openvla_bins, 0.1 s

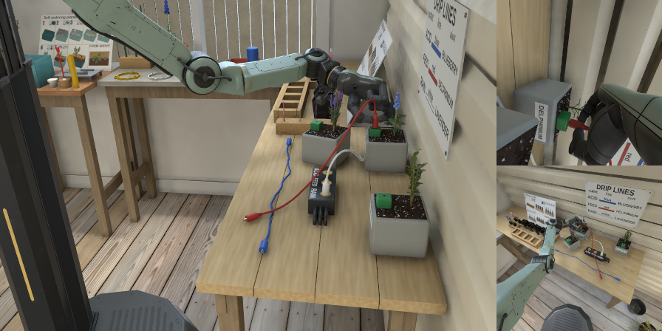R 339 -115 1242, 12 80 -59, 99 -13 1, 2, tips 22 40 128, 25 67 130, 8 54 76, -14 52 68. Base. Camera 1385, -5 -90 -43

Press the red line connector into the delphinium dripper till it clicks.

128 128 128 128 122 125 0 127 125 130 128 130 130 128 128 128 128 128 128 128 128 128
